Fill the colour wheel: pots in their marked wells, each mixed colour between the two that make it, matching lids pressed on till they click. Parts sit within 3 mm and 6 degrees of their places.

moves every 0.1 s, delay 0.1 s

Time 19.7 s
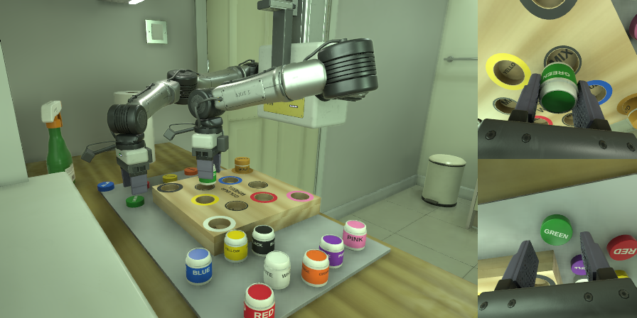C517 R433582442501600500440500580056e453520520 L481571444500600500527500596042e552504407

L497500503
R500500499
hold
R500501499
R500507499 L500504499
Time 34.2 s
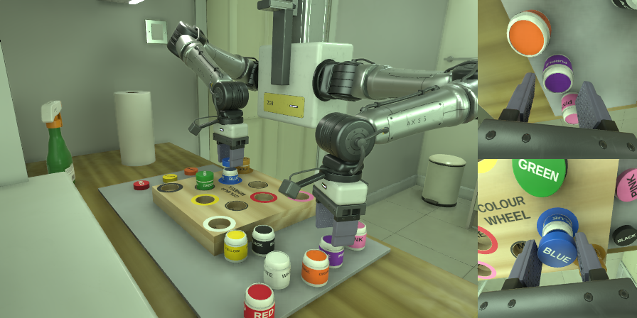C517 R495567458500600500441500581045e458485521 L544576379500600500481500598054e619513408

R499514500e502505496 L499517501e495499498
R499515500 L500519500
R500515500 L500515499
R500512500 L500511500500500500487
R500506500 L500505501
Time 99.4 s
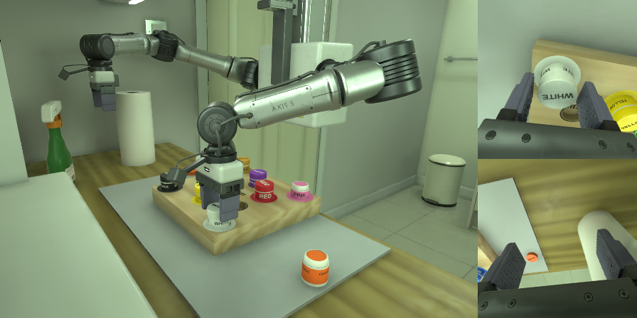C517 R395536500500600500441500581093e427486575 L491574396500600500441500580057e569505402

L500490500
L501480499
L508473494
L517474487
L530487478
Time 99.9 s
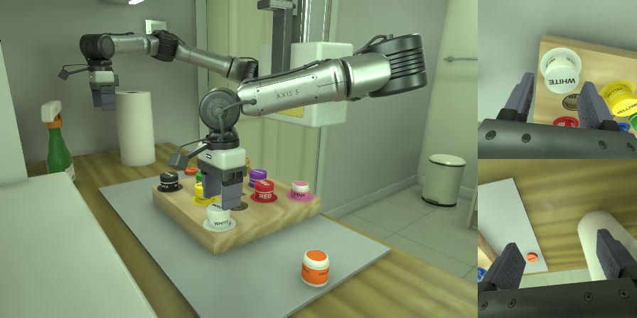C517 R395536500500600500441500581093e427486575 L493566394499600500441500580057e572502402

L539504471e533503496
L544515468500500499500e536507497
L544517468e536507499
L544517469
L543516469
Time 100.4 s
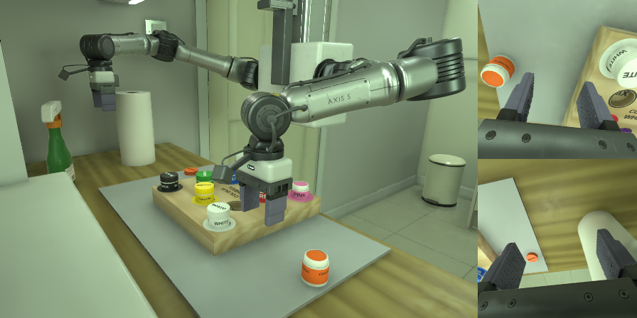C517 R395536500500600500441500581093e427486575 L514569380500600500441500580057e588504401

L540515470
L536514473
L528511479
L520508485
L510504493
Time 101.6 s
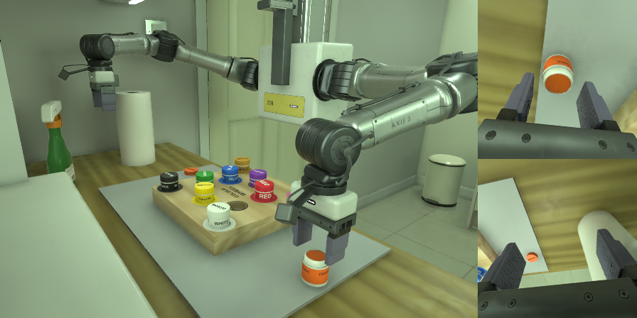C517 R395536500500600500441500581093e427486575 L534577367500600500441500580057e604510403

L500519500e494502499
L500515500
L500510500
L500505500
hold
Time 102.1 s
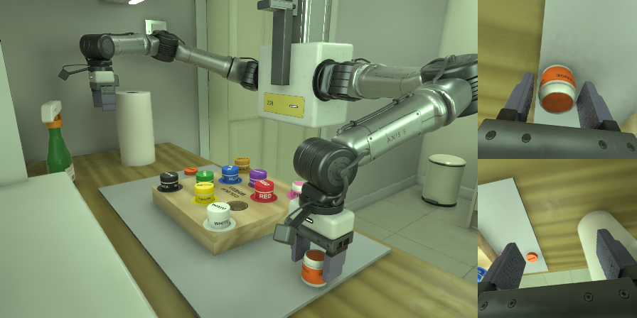C517 R395536500500600500441500581093e427486575 L534585367500600500441500580057e601511403

hold
L500500500500500500481
hold
hold
hold
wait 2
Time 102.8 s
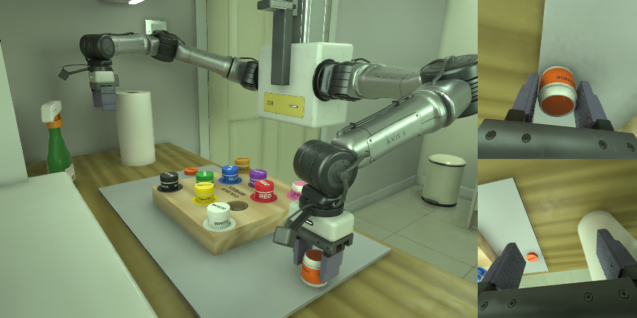C517 R395536500500600500441500581093e427486575 L534585367500600500441500580043e601511403

L500499501
L498491504500500500494
L494482509
L486476520
L480476531
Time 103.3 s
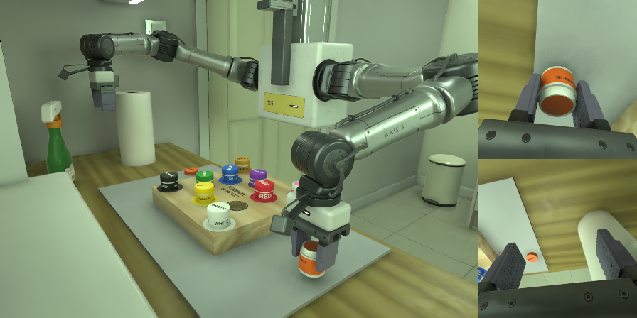C517 R395536500500600500441500581093e427486575 L532581369500600500441500580042e602510403

L474480541
L470484546e486489499
L469488548e478490498
L469490549e476491498
L469492550e471491499
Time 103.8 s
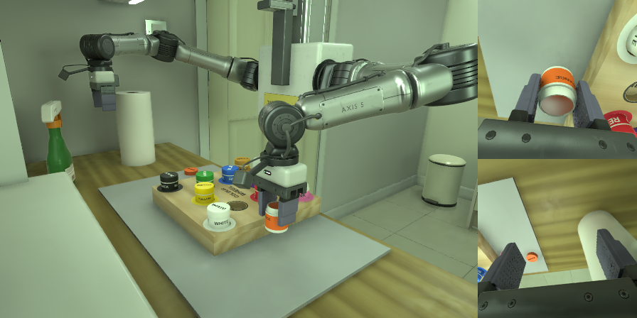C517 R395536500500600500441500581093e427486575 L517572390500600500441501580042e597506402

L469495549
L471496545
L474497541
L480501531
L486505522
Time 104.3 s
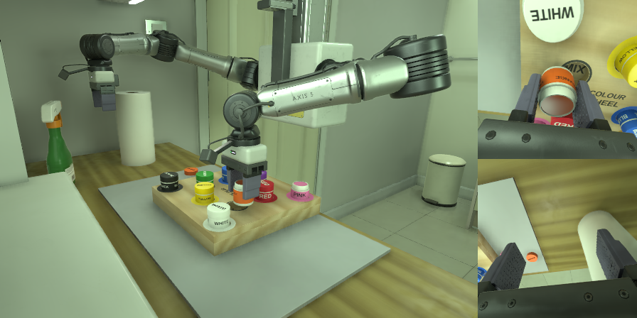C517 R395536500500600500441500581093e427486575 L502570413500600500441500581042e582503402

L494505511
hold
hold
hold
L499504499
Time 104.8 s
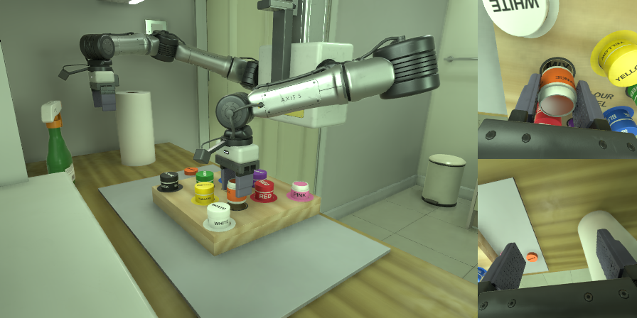C517 R395536500500600500441500581093e427486575 L500571417500600500441500580042e577503402

L499509499e498500500
L500513500
L500513500
L500512500
L500509500500500501512
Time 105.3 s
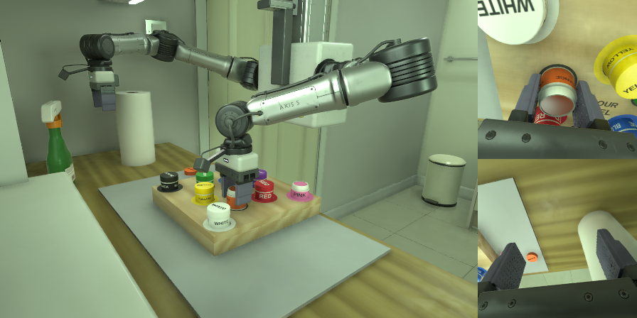C517 R395536500500600500441500581093e427485575 L499576417500600500441500581042e576504402

L500506500
L501502499500500500500
hold
L500500500
hold
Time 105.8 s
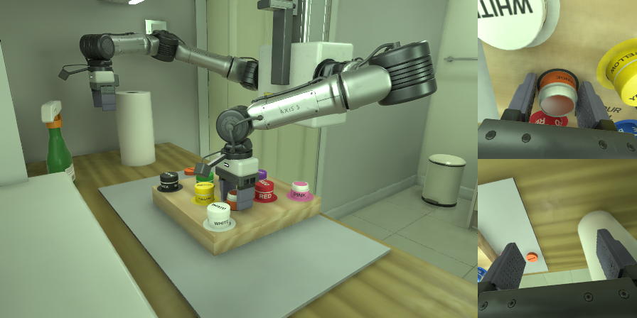C517 R395536500500600500441500581093e427485575 L500578416500600500441500581054e575505402

L500499500
L500490500
L500478500
L499465502
L497459507e500480503
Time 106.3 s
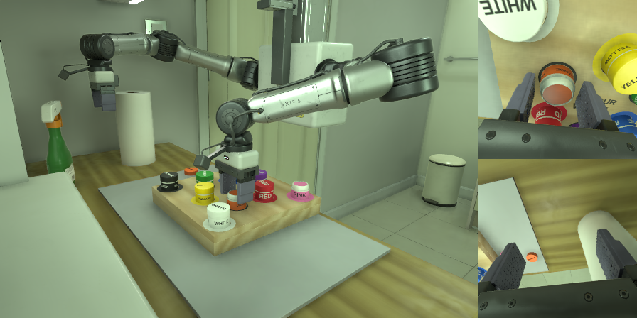C517 R395536500500600500441500581093e427485575 L500573417500600500441500580054e576504402

L489470525
L482487543
L478501554
L477506556e456495511
L478507555
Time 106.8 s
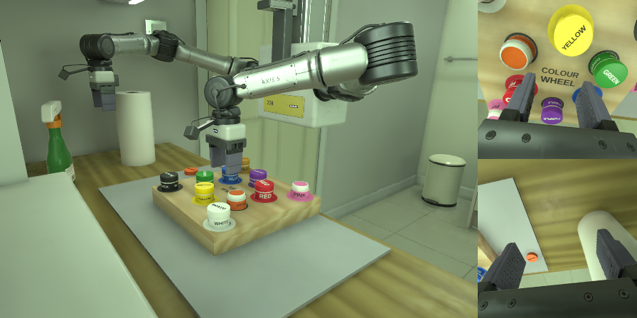C517 R395536500500600500441500581093e427486575 L492563434500600500441500581054e568498404

L478507554
L478508554
L477508555e452499523
L477508554
L478508553
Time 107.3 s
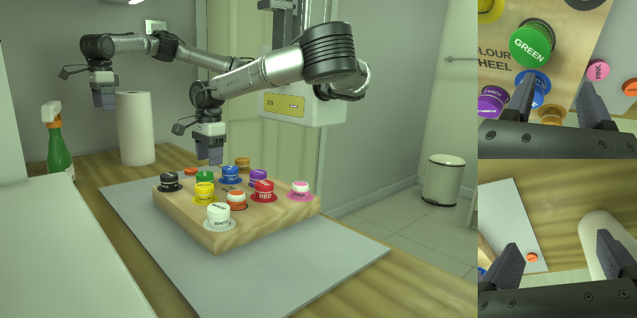C517 R395536500500600500441500581093e427486575 L479567461500600500441500581054e543497412

L478510553
L478511554
L478514553e459508536
L479516551e462508538
L481520545
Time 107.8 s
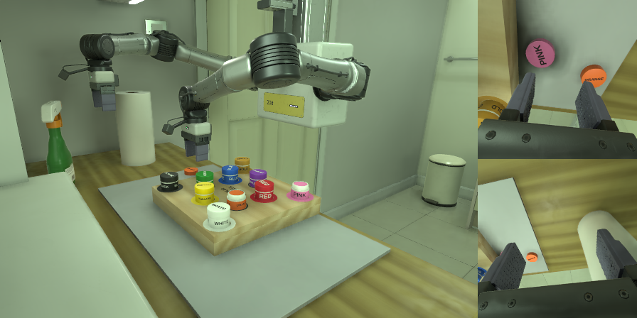C517 R395536500500600500441500581093e427486575 L467573488500600500441500580054e520500428

L485523539
L490523526
L494520514
L497513504
L500505501
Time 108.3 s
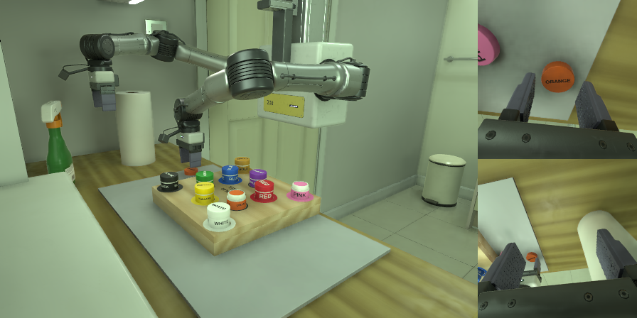C517 R395536500500600500441500581093e427486575 L461584502500600500441500581054e507508441

hold
hold
L500507500
L500514500
L501516500
L501512500
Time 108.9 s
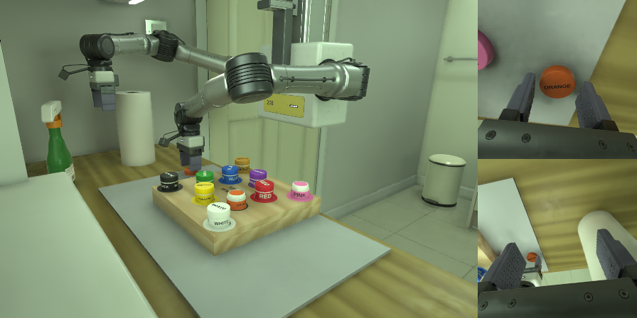C517 R395536500500600500441500581093e427486575 L461587502500600500441500581054e506511442

L500507500
hold
hold
L500500500500500500482
hold
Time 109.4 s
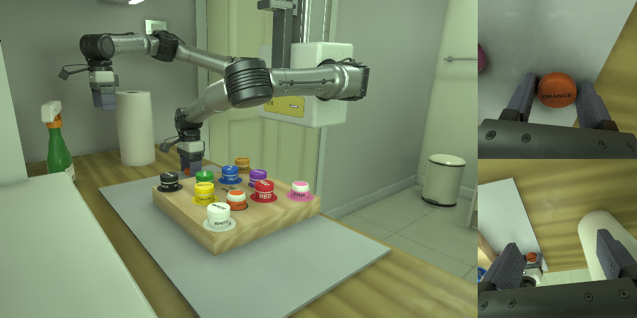C517 R395536500500600500441500581093e427486575 L461590503500600500441500581054e506513442

hold
hold
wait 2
L501498499
L501490497
L503480493e505485493
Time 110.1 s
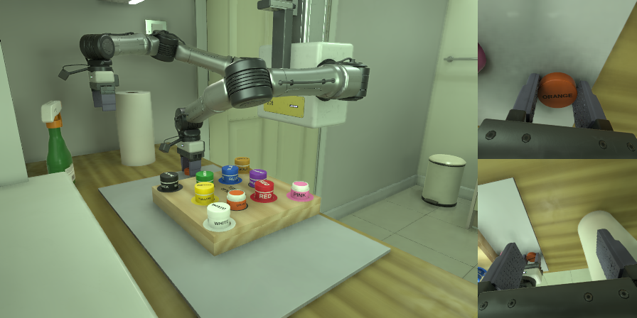C517 R395536500500600500441500581093e427486575 L461590502500600500441500581045e506513442

L507471482e513476483
L512467470
L516470458
L520474452
L521480448
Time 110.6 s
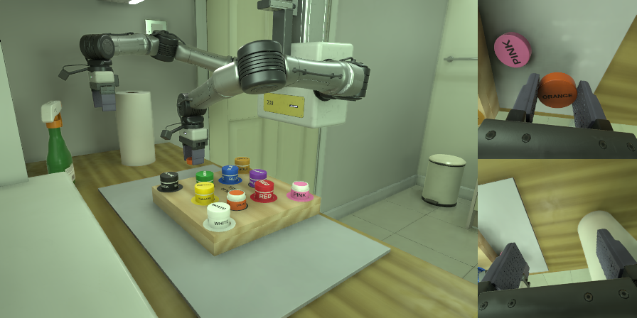C517 R395536500500600500441500581093e427486575 L466576491500600500441500581045e515503432

L522483447e543486464
L523487446e544487468
L523488446
L522490445
L522491445
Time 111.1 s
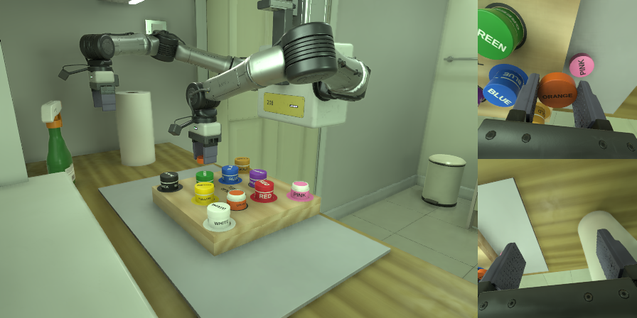C517 R395536500500600500441500581093e427486575 L478568465500600500441499581045e538497415

L522492445
L523493445e547499482
L523495445e547498485
L522497445
L521500449
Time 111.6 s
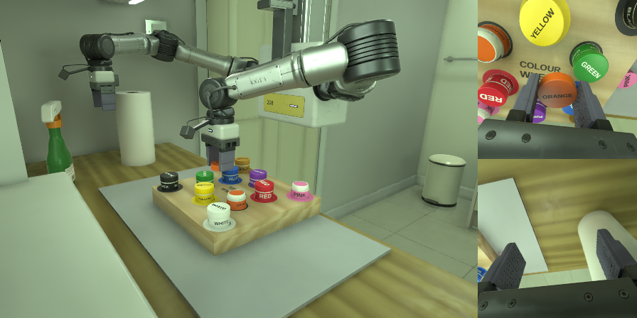C517 R395536500500600500441500581093e427485575 L490564437500600501441499581045e563497405

L519503455
L513508467
L508512479
L503509490
hold
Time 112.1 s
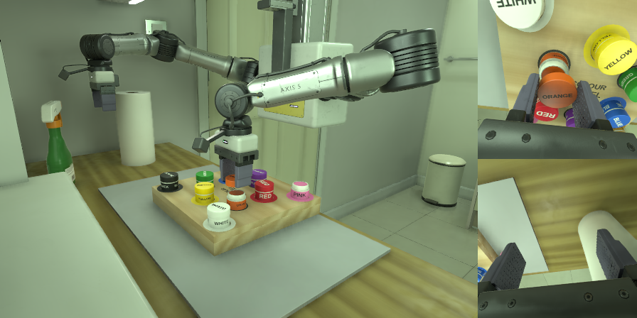C517 R395536500500600500441500581093e427486575 L499567417500600500441500581045e577501402

L500500500
hold
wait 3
L499500501
hold
hold
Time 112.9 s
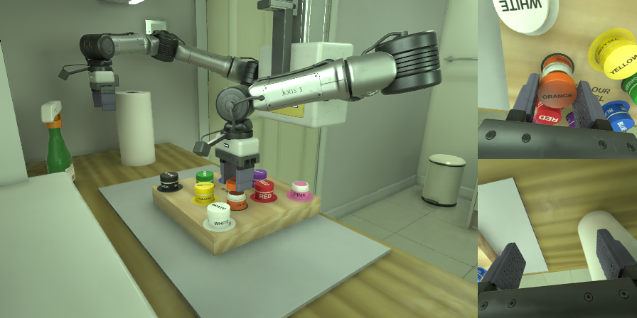C517 R395536500500600500441500581093e427486575 L499567417500600500441500581045e577501402

hold
L501505500
L501511500
L500515500e497503500
L500515500
L500514500
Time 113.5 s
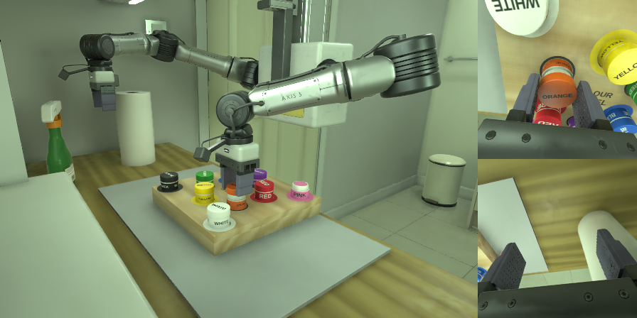C517 R395536500500600500441500581093e427486575 L500571417500600500441500581045e577502402

L500512500
L501507500
L501504500500500500512
L501503500
hold
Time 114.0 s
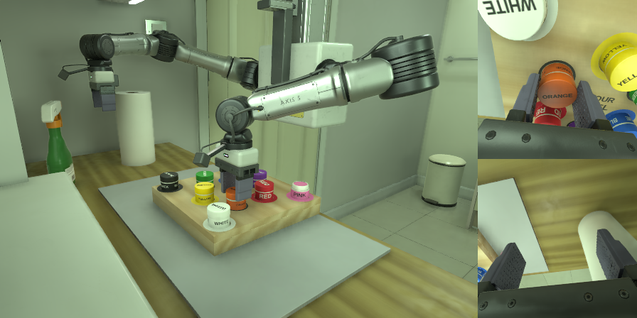C517 R395536500500600500441500581093e427486575 L499573417500600500441500581045e576503402

hold
hold
hold
L500497500
L500489500
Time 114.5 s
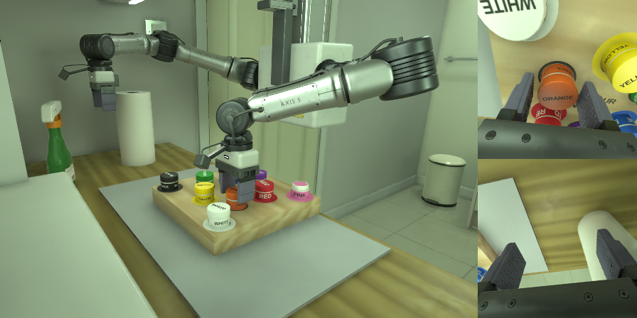C517 R395536500500600500441500581093e427486575 L500574417500600500441500581057e576503402

L499479501500499500500
L496472508500496500500
L492472518500493500500e492484503
L486482533500488500500e480485505
L481495543500483500500e469489507
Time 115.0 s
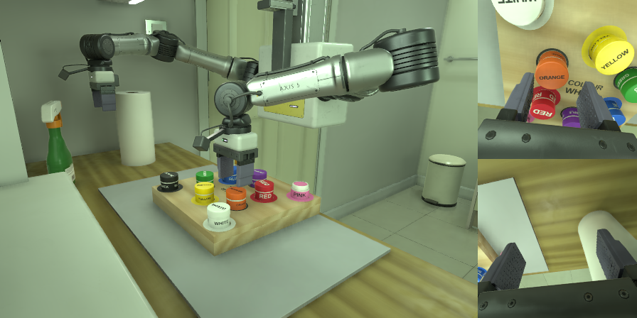C517 R395536500500600500441500581093e427486575 L498564420500600500437500578057e576499402

L479503549500480500500e462494509
L479505550500480500500e460494511
L479506550500480500500
L479507550501480500500
L479507550501480500500
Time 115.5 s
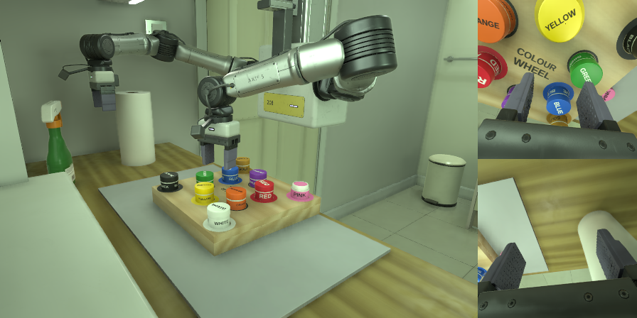C517 R395536500500600500441500581093e427486575 L487564443500600499415500553057e557495407

L479509549500480500500
L479511549500480500500e455501525
L479513548501480500500e457502527
L482516544501482501500
L485519536500485501500
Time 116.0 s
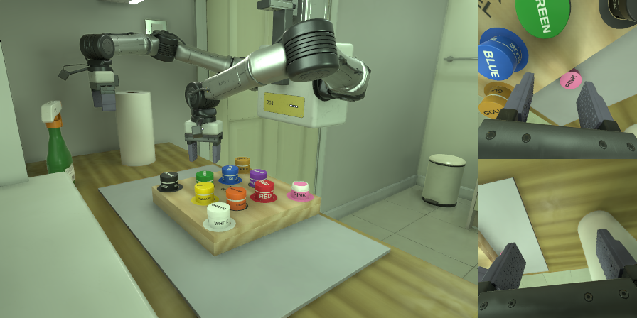C517 R395536500500600500441500581093e427486575 L475569468500600500402500520057e534496418

L490521525500490500500
L494520514500494500500
L497513506
hold
hold
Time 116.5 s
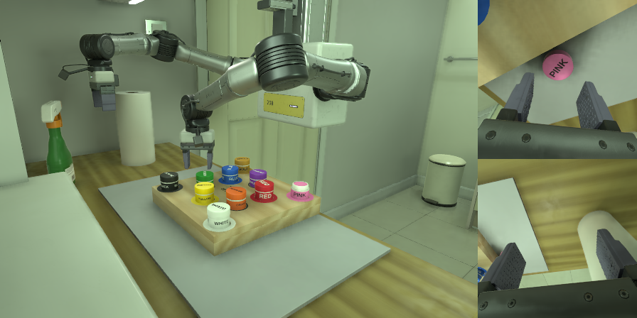C517 R395536500500600500441500581093e427486575 L470578480500600500400500504057e523501425

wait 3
L501500499
hold
L500500499
hold
hold
L500508500
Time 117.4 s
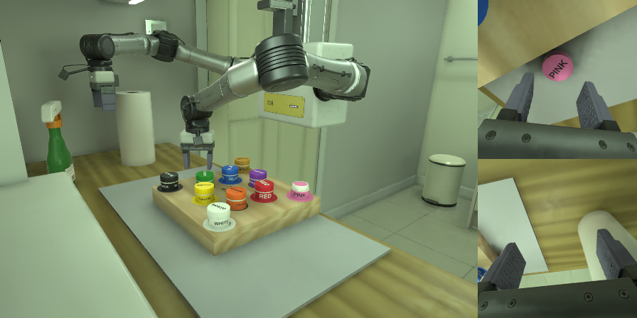C517 R395536500500600500441500581093e427486575 L470578479500600500400500504057e523502424

L501517500
L501524500
L500525500e495512503
L500521501
L500514500
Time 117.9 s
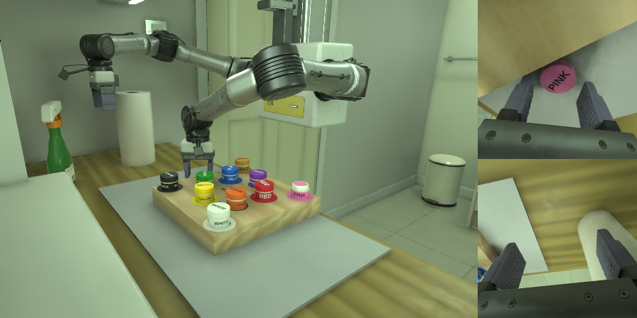C517 R395536500500600500441500581093e427486575 L470586479500600500400500504057e521506425

L500507500
hold
L500500500
L500500500500500500479
hold
hold
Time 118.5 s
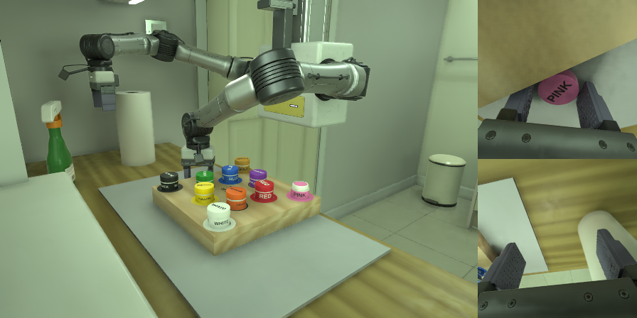C517 R395536500500600500441500581093e427485575 L470590479500600500400500504057e521508425

hold
hold
hold
L500498500
L500490500
L500479500
